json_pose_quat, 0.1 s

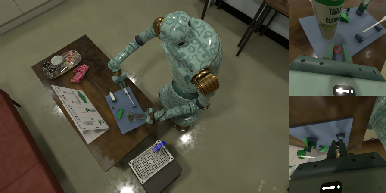R 501 -201 565, -1 60 -80, -99 -8 -6, 11. L 488 67 526, 64 -52 -56, -63 -77 0, 25. Base. Camera 627 562 1866, -17 -42 -89, -90 44 -4
{"right": {"position": [0.501, -0.201, 0.565], "rotation": [0.235, -0.704, 0.634, 0.216], "gripper": 0.011}, "left": {"position": [0.488, 0.067, 0.526], "rotation": [0.156, 0.833, -0.298, 0.440], "gripper": 0.025}, "base": [0.000, 0.000, 0.000]}

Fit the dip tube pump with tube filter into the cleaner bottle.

{"right": {"position": [0.535, -0.194, 0.601], "rotation": [0.230, -0.793, 0.550, 0.129], "gripper": 0.000}, "left": {"position": [0.475, 0.072, 0.562], "rotation": [0.163, 0.828, -0.313, 0.436]}}
